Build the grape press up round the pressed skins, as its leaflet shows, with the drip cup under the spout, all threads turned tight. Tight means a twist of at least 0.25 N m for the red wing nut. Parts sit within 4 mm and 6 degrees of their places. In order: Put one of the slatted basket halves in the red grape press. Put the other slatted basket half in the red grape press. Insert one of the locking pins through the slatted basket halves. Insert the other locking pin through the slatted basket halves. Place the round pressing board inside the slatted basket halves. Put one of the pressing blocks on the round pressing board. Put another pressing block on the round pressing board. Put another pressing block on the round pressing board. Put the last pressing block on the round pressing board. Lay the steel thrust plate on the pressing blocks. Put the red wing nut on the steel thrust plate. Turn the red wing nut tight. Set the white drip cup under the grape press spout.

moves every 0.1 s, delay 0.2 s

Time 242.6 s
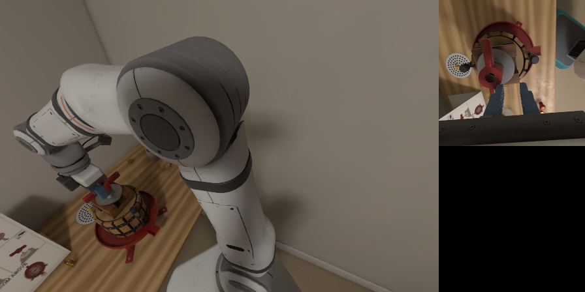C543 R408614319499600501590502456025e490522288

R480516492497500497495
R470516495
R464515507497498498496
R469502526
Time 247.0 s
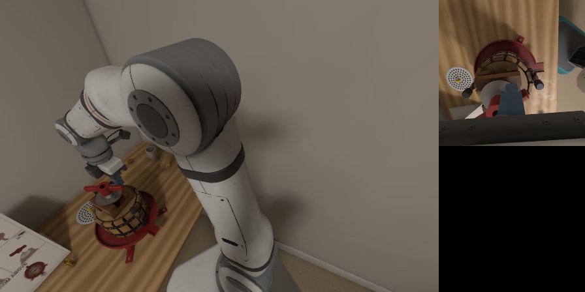C543 R414621328500600500589500455000e490522291

R460501484
R457501501
R462501520
R472501533
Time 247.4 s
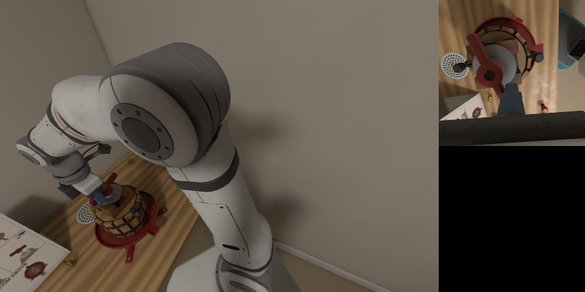C543 R404621318500600500589500455000e484524290

R490501538
R505500537
R514499528
R518500520
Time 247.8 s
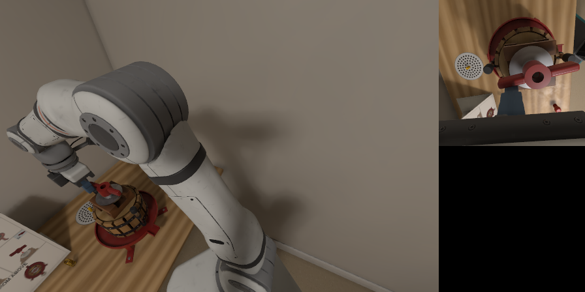C543 R393622329501600500589499455000e473530296

R517500511
R513500506
R507500502
hold
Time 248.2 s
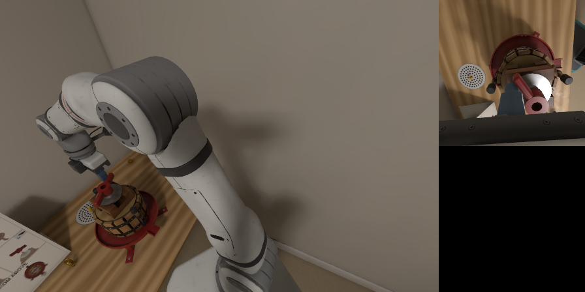C543 R400621339500600500589500455000e477528299

hold
hold
R501500500
R503500500
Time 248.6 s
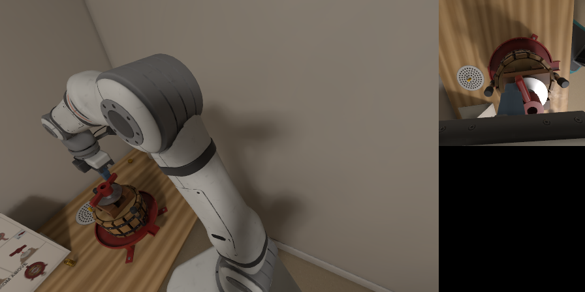C543 R401622339500600500589500455000e477528299

R504500501
R505500501
R505500501
R505500500
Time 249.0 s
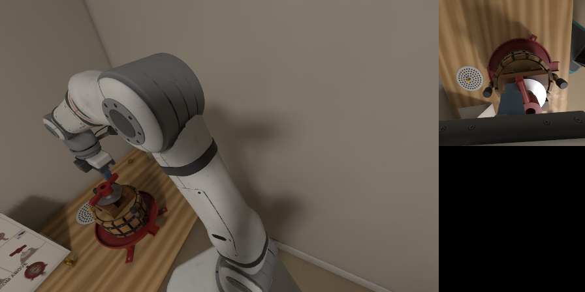C543 R402622339500600500589500455000e478528299

R505500500
R505500500
R504499500
R504499499
